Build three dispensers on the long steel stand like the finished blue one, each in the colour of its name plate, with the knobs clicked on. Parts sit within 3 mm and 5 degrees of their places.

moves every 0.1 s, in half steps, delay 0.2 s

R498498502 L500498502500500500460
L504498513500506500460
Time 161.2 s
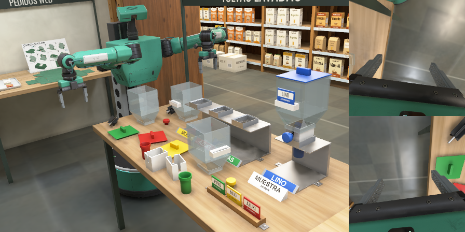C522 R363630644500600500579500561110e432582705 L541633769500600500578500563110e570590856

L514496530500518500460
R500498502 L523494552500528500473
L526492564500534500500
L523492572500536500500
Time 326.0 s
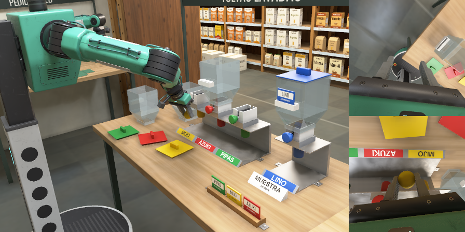C522 R503644615535587534429501570036e484562509 L387594730499600501587501451060e298547753

R490476573519522478500
R496486558515518482500e510536564
R501492536508512487500
R500496514
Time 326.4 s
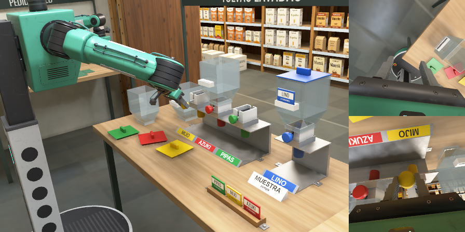C522 R499638632554575539442500581036e486572522 L387594730499600501587501451060e298547753

hold
hold
hold
hold
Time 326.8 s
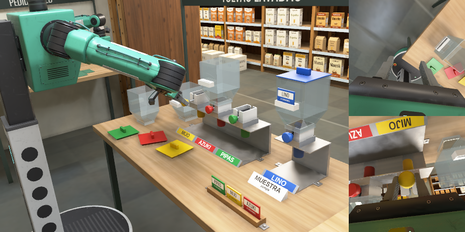C522 R500637637560570538446500584036e487575528 L387594730499600501587501451060e298547753

R501500496
hold
hold
hold
R507500505502498498500
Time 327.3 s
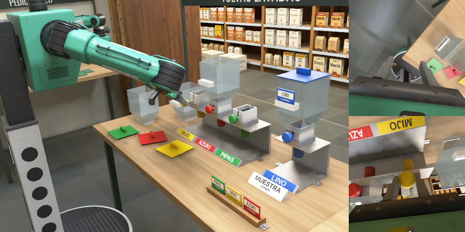C522 R500637636560570538446500584036e487575527 L387594730499600501587501451060e298547753

R515502512503496496500
R520502517
R522498515
R524498515
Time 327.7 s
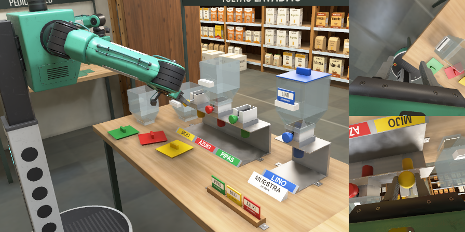C522 R502638638560569540445500583036e487575528 L387594730499600501587501451060e298547753

R524498515
R534500521
R541506524
R537506521
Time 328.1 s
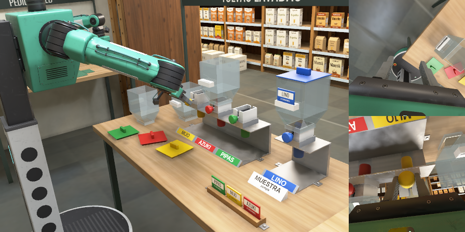C522 R505637640560569540445500583036e487575530 L386594729500600501587501451060e298547753

R543504524
hold
R537502521e504498513
R523498511e501498504
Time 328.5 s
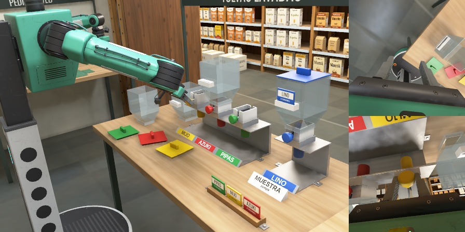C522 R506638641559571539445500583037e488575531 L385594729500600501587501451060e298547753

R508494501e499500496
R495498495e497502492
R485498490
R485496490
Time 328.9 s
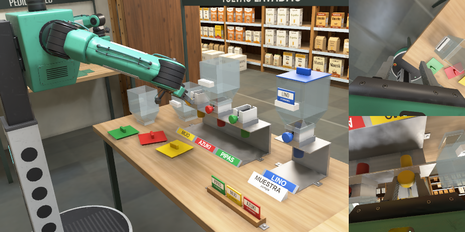C522 R506638641560570540445500583036e488574531 L387594730499600501587501451060e298547753

hold
R495496495 L497496495
hold
hold
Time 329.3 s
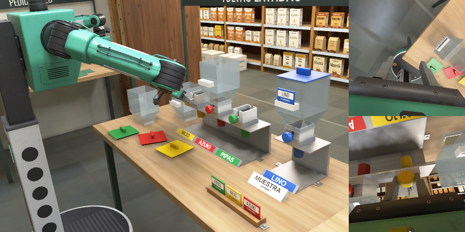C522 R505638640560569540445500583036e488575530 L386594730499600501587501451060e298547753

hold
R498500498497500506500
R497500495492500513500
R496500497487500518500
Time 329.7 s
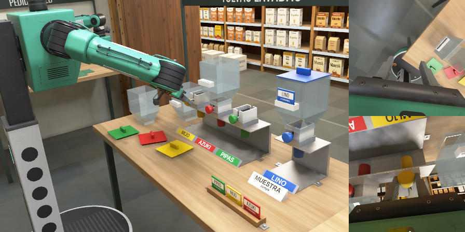C522 R504638640560569540445500583036e487575530 L387594730499600501587501451060e298547753

R496500497485500524500
R496500497484500528500
R494498497484498528500e513472522
R494498497484498526500
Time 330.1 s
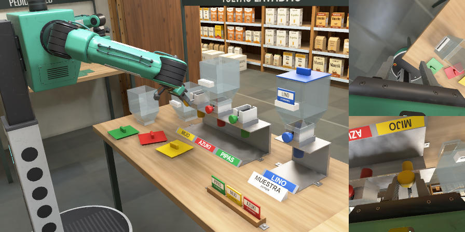C522 R504638640549581533445500583036e489572532 L387594730499600501587501451060e298547753

R496496497487500522500
R496498497492500515500
hold
R498498498
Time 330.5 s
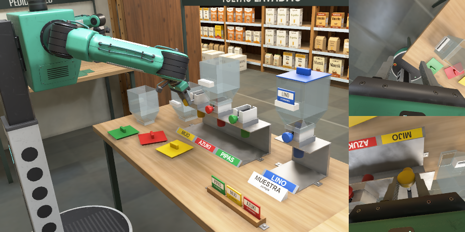C522 R503638639534591524445499583036e491567535 L387594730499600501587501451060e298547753

hold
hold
R502498500
R506500501
R508500503
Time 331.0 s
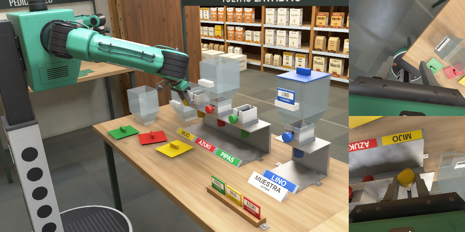C522 R503638639533591524445499583036e491567536 L387594730499600501587501451060e298547753

R510498503
R512498504
R510498503
R506498503
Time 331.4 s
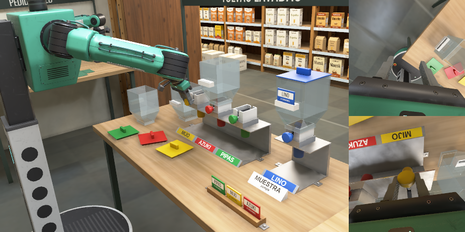C522 R505638640533591524444499583036e491567536 L387594730499600501587501451060e298547753

hold
hold
hold
hold
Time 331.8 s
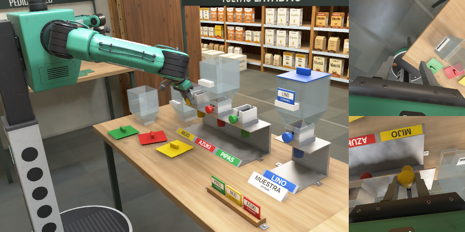C522 R506638641533591524445499583036e492567537 L387594730499600501587501451060e298547753

R504500501
R508500503
R511500508
R513500508
R517500508500500498500
R519502511
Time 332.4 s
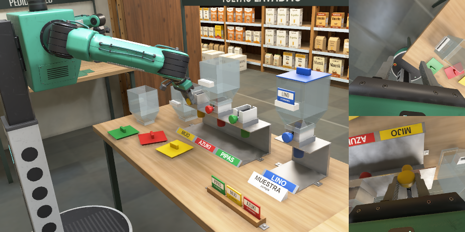C522 R507639642533592523445499583036e492567538 L387594730500600501587501451060e298547753

hold
R517502508
R510500503
R500498498
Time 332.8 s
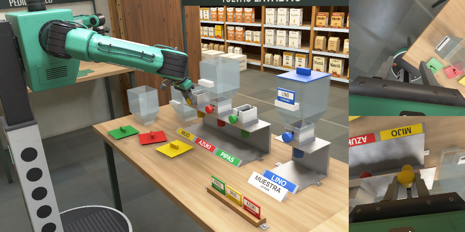C522 R508638642532592522445499584036e492567539 L386594730500600501587501451060e298547753

R489498490
R482498487
R482498487e501494494
hold
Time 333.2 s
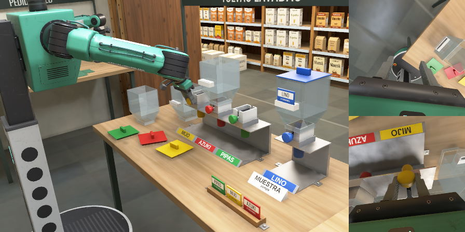C522 R508638642533592523445499583036e492567538 L387594730499600501587501451060e298547753

hold
hold
R498498500
R502500502
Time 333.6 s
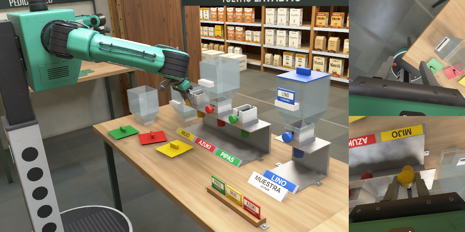C522 R506638641534591524445499584036e492567537 L387594730499600501587501451060e298547753

R504498503
R502498500
hold
hold
